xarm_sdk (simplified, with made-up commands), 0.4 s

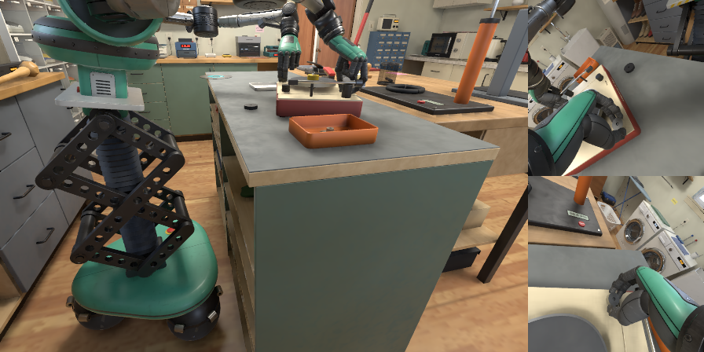R 619 -281 930, 0 1 -100, 55 -83 -1, 17, tips 14 30 124, 24 63 125, 6 61 125, -10 41 57, -21 41 52. L 540 -27 931, 0 0 -100, 49 87 0, 17, tips 17 -30 124, 24 -61 125, 7 -62 125, -10 -41 57, -21 -40 52. Base. Camera 72 -900 1057, 37 80 -47, 91 -41 1
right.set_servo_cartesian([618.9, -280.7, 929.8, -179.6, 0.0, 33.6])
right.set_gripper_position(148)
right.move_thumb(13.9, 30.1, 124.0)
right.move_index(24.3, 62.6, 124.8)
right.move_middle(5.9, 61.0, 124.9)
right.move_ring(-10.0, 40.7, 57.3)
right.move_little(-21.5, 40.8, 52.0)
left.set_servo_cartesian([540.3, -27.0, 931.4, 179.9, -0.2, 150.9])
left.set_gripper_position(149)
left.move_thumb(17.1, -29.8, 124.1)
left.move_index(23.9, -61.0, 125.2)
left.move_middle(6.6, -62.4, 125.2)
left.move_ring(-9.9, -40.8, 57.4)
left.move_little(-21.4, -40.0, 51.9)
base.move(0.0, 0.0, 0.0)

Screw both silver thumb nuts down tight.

right.set_servo_cartesian([620.8, -280.1, 930.5, -179.9, 0.4, 30.9])
right.set_gripper_position(16)
right.move_thumb(20.1, 56.2, 113.8)
right.move_index(22.0, 49.7, 120.2)
right.move_middle(5.8, 49.0, 119.9)
right.move_ring(-9.6, 41.1, 56.9)
right.move_little(-21.5, 41.8, 51.0)
left.set_servo_cartesian([540.8, -28.0, 932.9, 179.9, -0.2, 147.9])
left.set_gripper_position(20)
left.move_thumb(16.1, -54.8, 114.1)
left.move_index(21.9, -48.9, 120.1)
left.move_middle(5.4, -49.2, 119.5)
left.move_ring(-9.9, -41.8, 56.4)
left.move_little(-21.0, -40.2, 51.7)
base.move(0.2, -0.1, 0.0)
